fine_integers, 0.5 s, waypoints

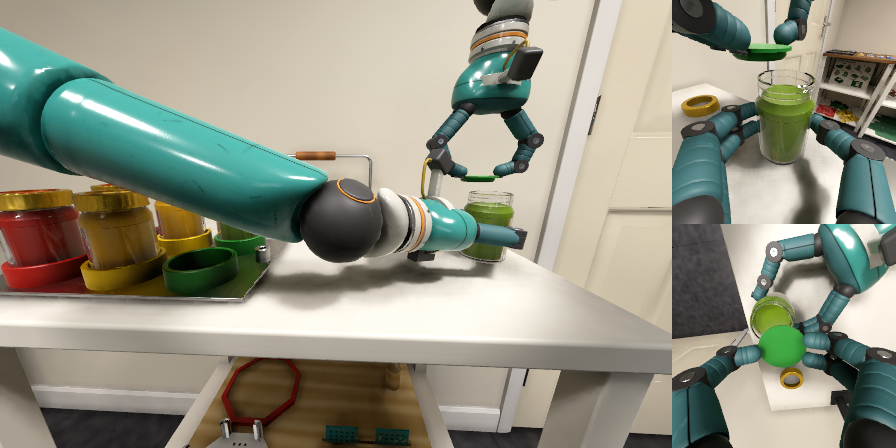R 428 -325 912, 0 1 -100, 43 90 1, 40, tips 0 -31 129, 12 26 131, -12 26 131. L 404 -321 845, 19 -97 -15, -98 -19 -1, 53, tips 0 35 145, 12 -35 146, -12 -35 147. Base. Camera 180 -30 927, 92 -31 -25, -32 -95 0
42840,-32462,91221,6883,30648,112,4023,0,-3140,12935,1151,2607,13104,-1151,2579,13108,40428,-32113,84510,14676,-12218,12672,5348,0,3546,14544,1151,-3505,14641,-1152,-3519,14650,0,0,0

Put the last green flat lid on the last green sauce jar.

42234,-31937,90816,2494,31313,161,2581,0,-2740,12794,1151,2269,13013,-1152,2233,13012,40418,-32115,84515,14676,-12219,12678,3979,0,2567,14355,1152,-2756,14552,-1151,-2770,14563,22,-85,2
